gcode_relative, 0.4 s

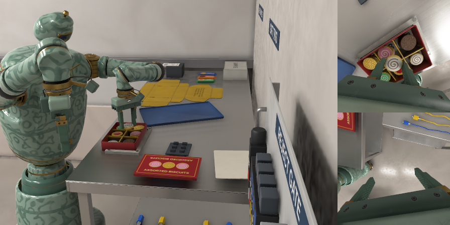R 641 -437 269, 0 1 -100, 71 -70 -1, 110. L 449 74 81, 0 0 -100, -41 -91 0, 46. Base. Camera 1315 -1042 651, -48 80 -35, 86 50 -3

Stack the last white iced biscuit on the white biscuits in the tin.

T2 G91 G1 X-23.3 Y-65.5 Z-8.4 A0.3 B0.0 C0.0 S43.7
